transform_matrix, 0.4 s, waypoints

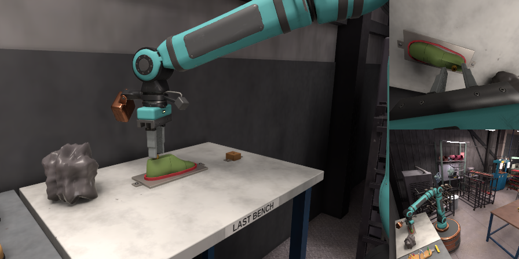R 468 414 79, 0 0 -100, -76 65 0, 34. Camera -236 592 287, 91 -37 -20, -38 -93 -1
matrix: -0.646 -0.763 0.001 0.468 -0.763 0.646 0.000 0.414 -0.001 -0.001 -1.000 0.079; gripper: 0.034

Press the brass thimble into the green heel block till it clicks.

matrix: -0.651 -0.737 0.181 0.458 -0.710 0.676 0.198 0.404 -0.268 0.000 -0.963 0.121
